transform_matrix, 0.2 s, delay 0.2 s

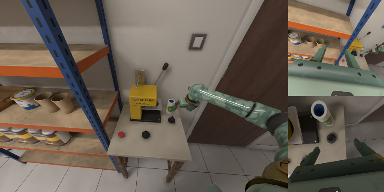R 495 -450 162, 30 -5 -95, -32 -95 -6, 110. L 439 309 578, 80 -46 -39, -49 -87 2, 60. Base. Head -22 38. Camera 162 -32 646, 73 -29 -62, -37 -93 0
right matrix: 0.897 -0.321 0.303 0.495 -0.322 -0.945 -0.047 -0.450 0.302 -0.055 -0.952 0.162; gripper: 0.110
left matrix: 0.351 -0.492 0.796 0.439 -0.178 -0.870 -0.459 0.309 0.919 0.019 -0.394 0.578; gripper: 0.060
base: 0.000 0.000 0.000
head: -0.379 0.665

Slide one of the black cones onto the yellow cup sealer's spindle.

right matrix: 0.907 -0.278 0.317 0.506 -0.265 -0.961 -0.083 -0.415 0.328 -0.009 -0.945 0.112; gripper: 0.058
left matrix: 0.352 -0.493 0.796 0.439 -0.178 -0.870 -0.460 0.309 0.919 0.020 -0.394 0.578
base: 0.000 0.000 0.001
head: -0.378 0.665
